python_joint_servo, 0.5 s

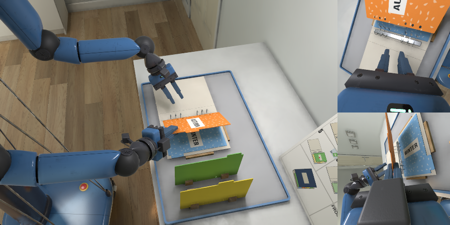R joints -15 8 67 72 -37 -19, 573 54 118, 54 75 -38, 12 -52 -85, 5. L joints 13 7 78 28 -61 88, 579 234 79, 50 -31 -81, -84 -39 -37, 26. Torso joints 830. Camera 602 -488 888, -5 63 -78, 100 4 -3
right.servo_j([-0.270, 0.144, 1.167, 1.264, -0.652, -0.328])
right.gripper.move(0.005)
left.servo_j([0.223, 0.128, 1.369, 0.491, -1.071, 1.533])
left.gripper.move(0.026)
torso.move(0.830)

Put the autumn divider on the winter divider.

right.servo_j([-0.281, 0.168, 1.074, 1.389, -0.634, -0.438])
right.gripper.move(0.000)
left.servo_j([0.223, 0.129, 1.367, 0.491, -1.071, 1.532])
